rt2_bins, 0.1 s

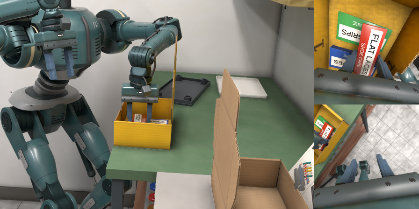R 357 -263 991, 25 0 -97, 0 -100 0, 49. L 474 -61 831, -3 4 -100, -75 -67 -1, 46. Base. Camera 1298 -949 1293, -61 72 -32, 75 66 5

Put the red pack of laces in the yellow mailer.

0 128 128 128 128 128 128 141 128 128 128 128 128 128 125 128 128 128
